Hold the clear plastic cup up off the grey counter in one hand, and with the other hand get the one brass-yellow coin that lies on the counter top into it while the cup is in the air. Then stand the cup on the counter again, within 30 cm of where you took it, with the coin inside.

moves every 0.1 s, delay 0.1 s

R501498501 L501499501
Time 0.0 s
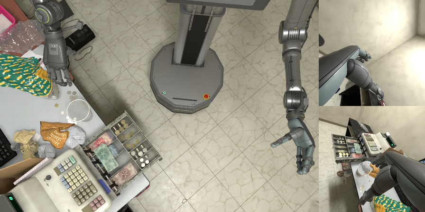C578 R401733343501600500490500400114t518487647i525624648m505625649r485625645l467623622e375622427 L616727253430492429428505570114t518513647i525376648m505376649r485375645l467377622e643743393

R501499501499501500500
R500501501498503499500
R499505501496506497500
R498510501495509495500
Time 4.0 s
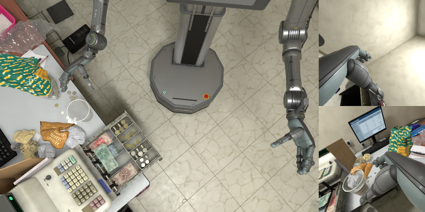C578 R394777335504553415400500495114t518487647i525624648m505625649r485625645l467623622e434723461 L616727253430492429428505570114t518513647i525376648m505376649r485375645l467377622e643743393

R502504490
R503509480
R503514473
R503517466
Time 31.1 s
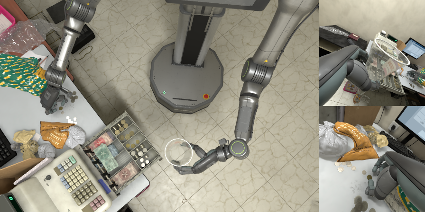C578 R360813319506600494425500433016t520532628i521579629m508552589r488548579l475547571e411723410 L516760257421547539544500590067t518486648i525399649m505401649r485406645l468394630e595732340

hold
R501498501
hold
hold
R501500501
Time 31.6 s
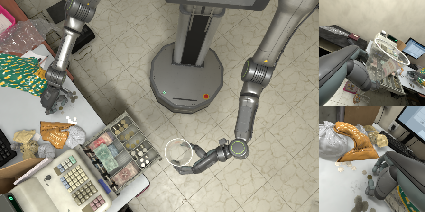C578 R360813319506600494425500433016t520532628i521579629m508552589r488548579l475547571e411723410 L516760257421547539544500590067t518486648i525399649m505401649r485406645l468394630e595732340

R500502500
R500504499499501500500
R500505499
R501505500
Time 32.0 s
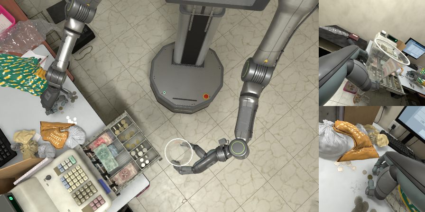C578 R360815319506600493425500434016t520532628i521579629m508552589r488548579l474547571e411724409 L516760257421547539544500590067t518486648i525399649m505401649r485406645l468394630e595732340

R501504500
R501504501
R501504501
R501505501
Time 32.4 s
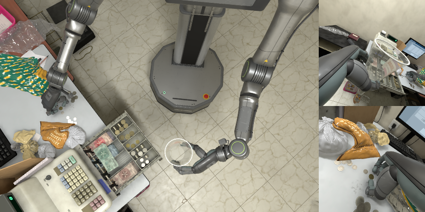C578 R360817319506600493425500434016t520532628i521579629m508552589r488548579l475547571e412724407 L516760257421547539544500590067t518486648i525399649m505401649r485406645l468394630e595732340

R501505501
R501498501
Rt500499501i499501501
hold
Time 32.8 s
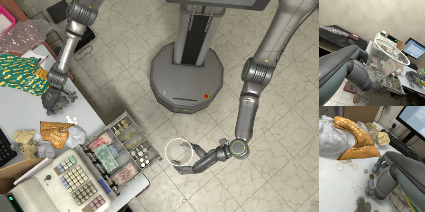C578 R360818319506600493425500434016t520532628i521579629m508552589r488548579l474547571e412724407 L516760257421547539544500590067t518486648i525399649m505401649r485406645l468394630e595732340

hold
hold
hold
R501499501i499501501
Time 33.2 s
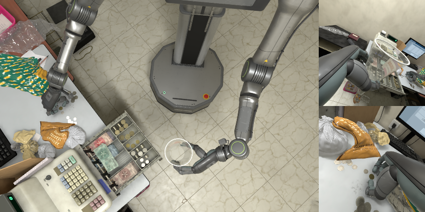C578 R359817319506600493425500434016t520532628i520580630m508552589r488548579l475547571e412724407 L516760257421547539544500590067t518486648i525399649m505401649r485406645l468394630e595732340

R501500501t500502500i500499500
Rt501505500i501495500
hold
Rt500503500i500495500
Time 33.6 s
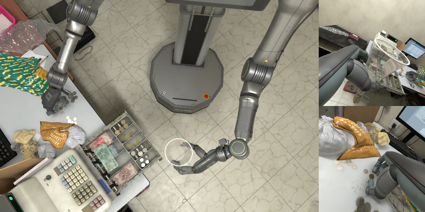C578 R359818319506600493425500434010t521536628i521576629m508552589r488548579l475547571e412724407 L516760257421547539544500590067t518486648i525399649m505401649r485406645l468394630e595732340

Ri500495500
Rt500501500
Rt500502500i501495500
Rt500503500i501496500
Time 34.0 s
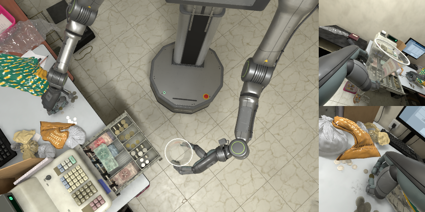C578 R359818319506600493425500434006t521538628i522571629m508552589r488548579l475547571e412724407 L516760257421547539544500590067t518486648i525399649m505401649r485406645l468394630e595732340

Rt500500501i500498500
Rt500501499m500500499r500500499l500500499
Ri500498498m500500496r500500497l501500497
R501499501t500503499i500496499r500500496
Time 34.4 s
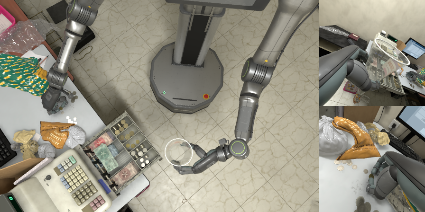C578 R359818319506600493425500434006t521538628i522570629m508552587r489548577l475547569e412724407 L516760257421547539544500590067t518486648i525399649m505401649r485406645l468394630e595732340

R501497501m500500496l501501497
R501493501m500500496r500500496l500500497
R502489501
R501482501t501504498i501497498m500500497r500501497l500501498
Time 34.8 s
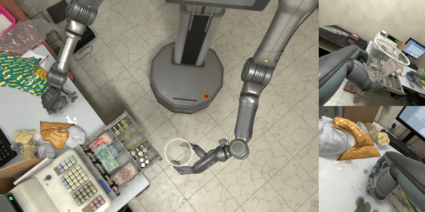C578 R359816319506600493425500434006t520537628i521569630m508552582r489547573l475547566e412724408 L516760257421547539544500590067t518486648i525399649m505401649r485406645l468394630e595732340

R501477501
R501477500
R502482501m500501499r499502499l500500499
R501489501
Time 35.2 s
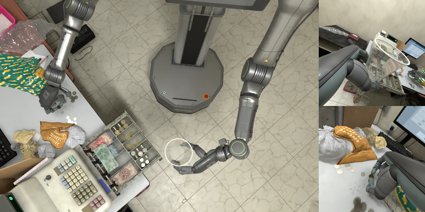C578 R360809319506600493425500434006t521538628i522570630m508552580r488549571l475548564e409722412 L516760257421547539544500590067t518486648i525399649m505401649r485406645l468394630e595732340

R501494500
hold
hold
R502494502498499499500
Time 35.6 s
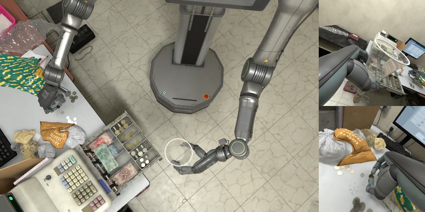C578 R360808319506600493425500434006t521538628i522570630m508553579r488550570l474548564e408721413 L516760257421547539544500590067t518486648i525399649m505401649r485406645l468394630e595732340

R504489503497498497500
R506481505494497494500
R508474506491497491500
R510466507487496489500
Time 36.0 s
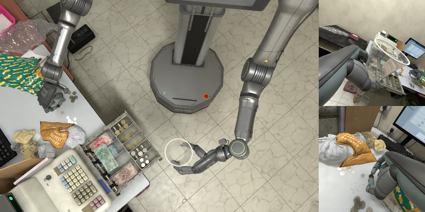C578 R361803319512598487427500432006t521538628i522570630m508553579r488550570l474548564e405718418 L516760257421547539544500590067t518486648i525399649m505401649r485406645l468394630e595732340

R513461507486495487500
R519460505486494486500
R525462501487494487500
R534466495490494489500
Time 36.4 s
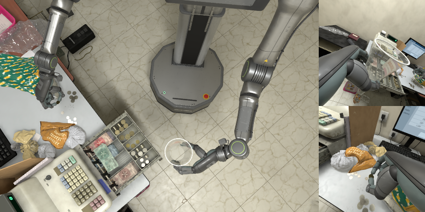C578 R368789320529592473431500427006t521538628i522570630m508553579r488550570l474548564e399709429 L516760257421547539544500590067t518486648i525399649m505401649r485406645l468394630e595732340

R542469490492494491500
R550472485494493492500
R554474482495493493500
R556475481496493493500
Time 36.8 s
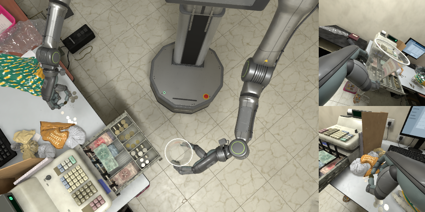C578 R384779315539586468437500422006t521538628i522570630m508553579r488550570l474548564e399708433 L516760257421547539544500590067t518486648i525399649m505401649r485406645l468394630e595731340

R556475481496493494500
R556475481496492494500
R556475481496492494500
R556475480496493494500
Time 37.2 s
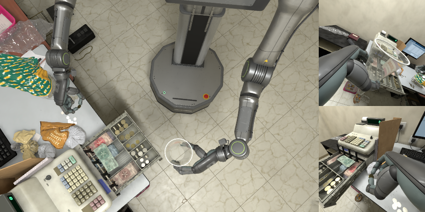C578 R405770308548582468444501417006t521538628i522570630m508553579r488550570l474548564e402712432 L516760257421547539544500590067t518486648i525399649m505401649r485406645l468394630e595731340

R556475480496493494500
R556475480496493494500
R556475481497492494500
R555475481497492494500
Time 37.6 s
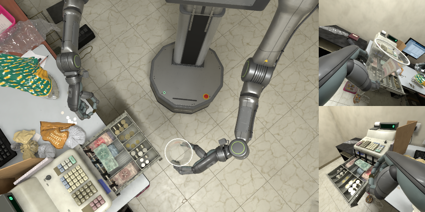C578 R425762301557576469451501413006t521538628i522570630m508553579r488550570l474548564e408719427 L516760257421547539544500590067t518486648i525399649m505401649r485406645l468394630e595732340

R555475480497493495500
R554475478497493496500 L502498501500500499500
R554475476497493497500 L503498501499500498500
R552475473498493498500 L504497500499500496500
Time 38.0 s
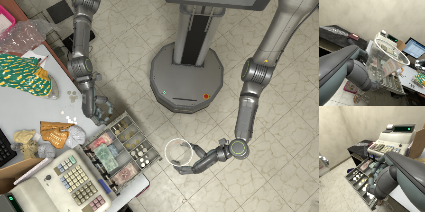C578 R445753294563572472459500409006t521538628i522570630m508553579r488550570l474548564e417727418 L516760257421548539544500590067t518486648i525399649m505401649r485406645l468394630e595732341

R552475471499493499500 L505497499498500494500
R551474469500493501500 L505496499498500493500
R551474469501492501500 L506497499498500491500
R550474469501492501500 L507496500497500491500
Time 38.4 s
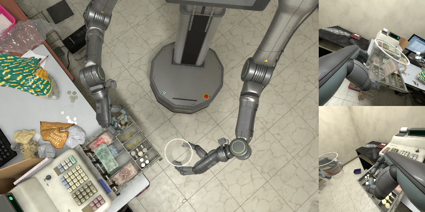C578 R464744283565572477468499405006t521538628i522570630m508553579r488550570l474548564e429735401 L518760256426556537543498590067t518486648i525399649m505401649r485406645l468394630e595732341

R550474469500493501500 L507496500497500490500
R550473468500493502500 L507496500497500490500
R551473468500493502500 L507495499498500490500
R550475469501493502500 L508495498497501490500
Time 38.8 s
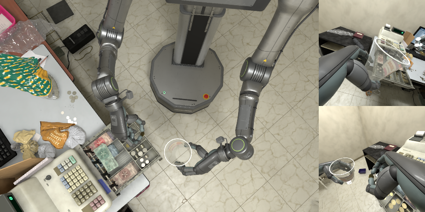C578 R482735271566573483476499403006t521538628i522570630m508553579r488550570l474548564e444738381 L520759256433566535543495590067t518486648i525399649m505401649r485406645l468394630e593732341

R549477470501493501500 L507496498497501491500
R547483473500494501500 L507496499497500491500
R544489478500496501500 L506497500498500492500
R539500484500497501500 L504497500499500494500
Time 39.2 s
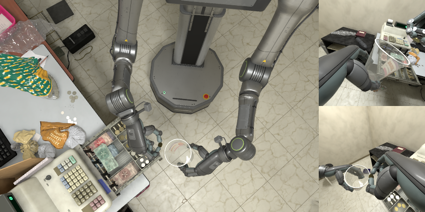C578 R499729262566574489484500401006t521538628i522570630m508553579r488550570l474548564e461737365 L523758255441574533542493590067t518486648i525399649m505401649r485406645l468394630e592731341

R534507488 L503498501
R529513492 L501498501499500498500
R524514494
R517511497
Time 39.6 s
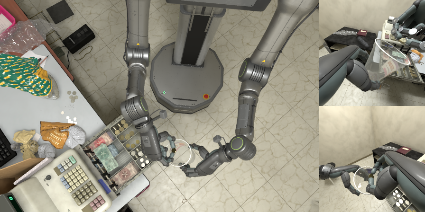C578 R510733258566574490486500401006t521538628i522570630m508553579r488550570l474548564e474737363 L524758255444576533542492590067t518486648i525399649m505401649r485406645l468394630e591731340

R511507499
R506503500
Rt500503499
Rt500501500i500499500
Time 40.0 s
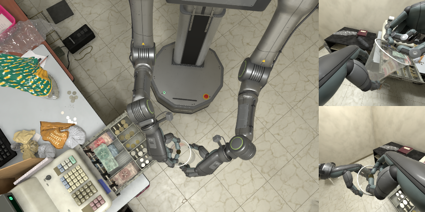C578 R513735257566574490485500401006t521538628i522570630m508553579r488550570l474548564e477738363 L524758255444576533542492590067t518486648i525399649m505401649r485406645l468394630e591731340

Rt500499500i500501500
hold
Rt500498500i500502500
Rt500497500i499505500m500499503r500500502l500500502
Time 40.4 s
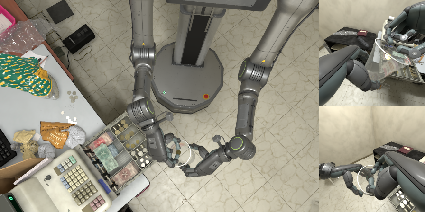C578 R513735257566574490485500401007t521537628i522571630m508553579r488550570l474548564e477738363 L524758255444576533542492590068t518486648i525399649m505401649r485406645l468394630e591731340

Rt500495500i499507500m500499506r500498504l500500503
Rt500497500m500500506r500498504l500500504
Rt500499500m500500505r500498504
Rr500500502l500500502
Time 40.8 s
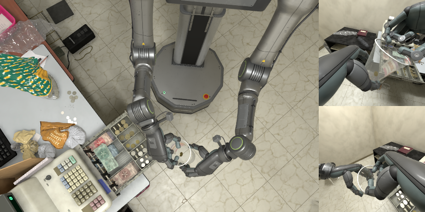C578 R513735257566574490485500401014t521533628i521578630m508552586r488548575l474548568e477738363 L524758255444576533542492590068t518486648i525399649m505401649r485406645l468394630e591731340

Rm500500502r500500503l501500502
R498497502
R494494503r500500502l501499501
R487490505l500499501
R481488506
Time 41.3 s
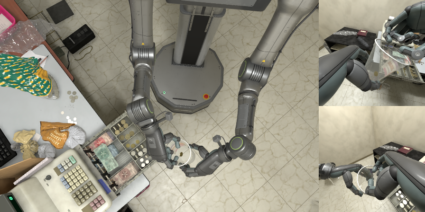C578 R512734257566574490485500401014t521533628i521578630m508552588r488548578l475547570e475738363 L524758255444576533542492590068t518486648i525399649m505401649r485406645l468394630e591731340

R472489508499501497500 L500499502501500502500
R466493510499502494500 L498500502501500503500
R459502513498503490500 L496501502502500506500
R455509514497504487500 L494502503502500509500
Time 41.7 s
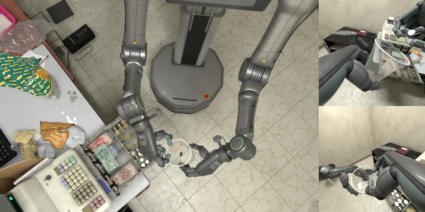C578 R502731260569571488484499401014t521533628i521578630m508552588r488548578l474547570e460738367 L523758255442575533542492590068t518486648i525399649m505401649r485406645l468394630e592731340

R455515514497504485500 L493503504503500512500
R460516513497504485500 L491503504503500514500
R470514510497504488500 L491504503504500514500
R480510507498503492500 L491504503504500515500
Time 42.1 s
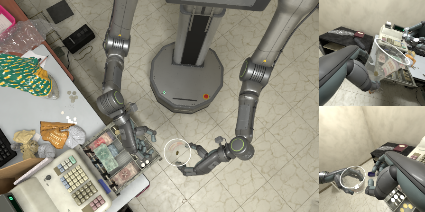C578 R486736264580558483479500402014t521533628i521578630m508552588r488548578l474547570e444738380 L519759256432564536544496590068t518486648i525399649m505401649r485406645l468394630e593731341

R490505504499502496500 L492503503503500514500
L493503503503499512500
L495502503502499509500
L497501502502499506500
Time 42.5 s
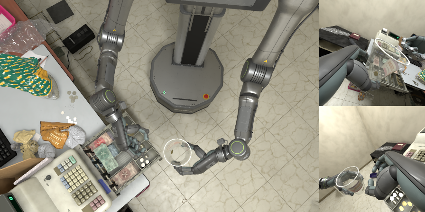C578 R482737265582553480477500403014t521533628i521578630m508552588r488548578l474547570e441737382 L515760257423551538544499590068t518486648i525399649m505401649r485406645l468394630e594731340

hold
L500499501500500501500
hold
hold
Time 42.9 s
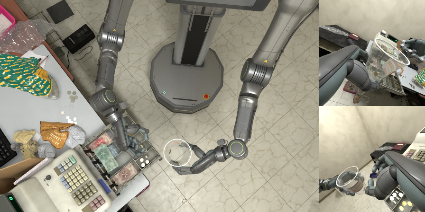C578 R482738265582553480476500403014t521533628i521578630m508552588r488548578l474547570e441738383 L514761257421547539544500590068t518486648i525399649m505401649r485406645l468394630e594731340

hold
Rt500500501i499502502m500500501
Rt500493510i499511512m499501514r500500504l501499501
Rt500479519i500528519m498512538r499503531l502496516
Rt501466518i503536515m497545555r496533560l499510545
Rt498466508i505529505m498568543r496561558l492549555
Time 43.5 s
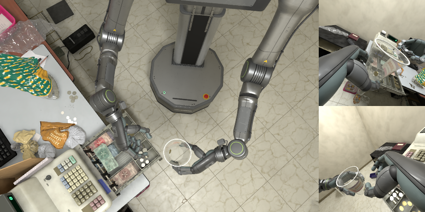C578 R482738265582553480477500403057t521512647i521608650m506566630r487552615l476543592e442738382 L514761257421548539544500590068t518486648i525399649m505401649r485406645l468394630e594731340

Rt497477500i504516499m499558519r498571530l490573534
Ri502507498m500528502l494558507
Rt499494499i501503499m500509499r501520498l499528493
Rr500506499l500512494
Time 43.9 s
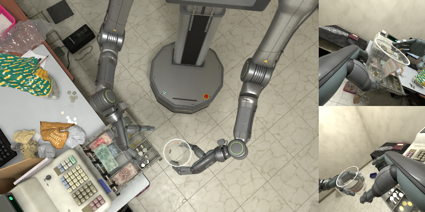C578 R482737265582553480477500403114t518488647i525624648m505623649r485623645l467616626e441738382 L514761257421548539544500590068t518486648i525399649m505401649r485406645l468394630e594731340

Rt500499500
Rr500501500
R504500501
R508502500l500502499
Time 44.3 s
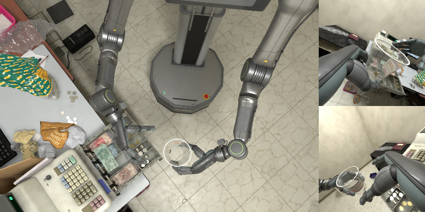C578 R482738265582553480476500403114t518487647i525624648m505624649r485625645l467621623e442738382 L514761257421548539544500590068t518486648i525399649m505401649r485406645l468394630e594731340

R515504498
R522507496
R530510494500500499500
R536512492
